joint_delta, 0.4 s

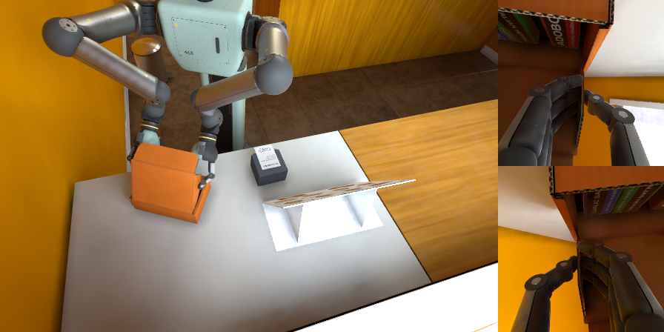R joints 109 14 -130 127 -77 -58 122, 565 -120 910, 84 -1 -54, 3 100 2, 0, tips 0 -9 144, 23 4 146, 0 5 146, -23 5 146. L joints 107 14 -126 125 -77 -57 119, 572 98 913, 84 0 -54, -1 100 -1, 0, tips 0 8 144, 23 -6 146, 0 -7 146, -23 -7 146. Torso joints 676. Base. Camera 1002 335 1713, -56 -9 -82, -20 98 4

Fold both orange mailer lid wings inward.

R501497501499495503504501t500527482i500485492m500484492r500484492 L516493488512514517499500t500501500i500499500m500499500r500499500 B500500500
